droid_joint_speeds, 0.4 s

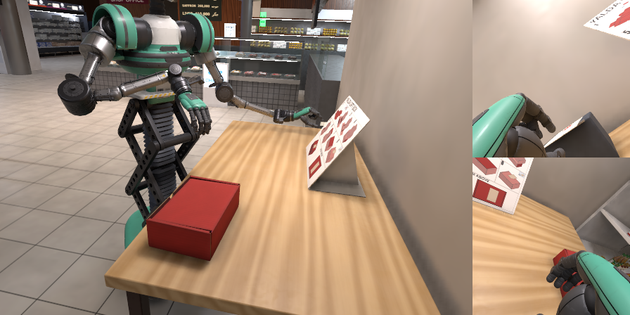R joints 28 45 -55 136 5 -91 70, 391 -112 167, 14 -1 -99, 99 -10 14, 47, tips 15 16 124, 21 77 125, 4 77 125, -13 78 121, -27 80 109. L joints 15 17 44 52 137 -35 -136, 515 622 79, 80 33 -49, -46 -19 -87, 14, tips 15 -26 124, 15 -67 125, 6 -44 74, -10 -40 66, -21 -39 60. Torso joints 333. Base. Camera 1128 -798 487, -59 71 -39, 76 65 4

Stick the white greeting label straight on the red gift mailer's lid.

[0.00, 0.00, 0.00, 0.00, 0.00, 0.00, 0.00, 0.52, 0.000, 0.000, 0.000, 0.000, 0.000, 0.000, 0.000, 0.000, 0.000, 0.000, 0.000, 0.000, 0.000, 0.000, 0.000, 0.27, 0.12, 0.02, -0.41, -0.02, -0.11, -0.14, 0.85, 0.000, 0.000, 0.000, 0.000, 0.000, 0.000, 0.000, 0.000, 0.000, 0.000, 0.000, 0.000, 0.000, 0.000, 0.000, 0.000, 0.000, 0.000, 0.000]
